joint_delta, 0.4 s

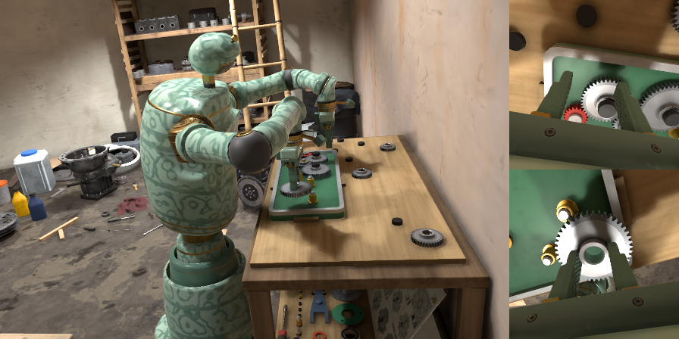R joints 115 54 -92 136 -116 111 -128, 379 -197 110, -1 -1 -100, -10 -99 1, 33. L joints 109 44 -90 112 130 -112 100, 488 181 100, 2 0 -100, -7 -100 0, 51. Torso joints 214. Base. Camera 471 -1356 617, -16 92 -36, 99 13 -11

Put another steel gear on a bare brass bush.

R501492506500506500504490 L465484540306446487371500 T499 B500500500
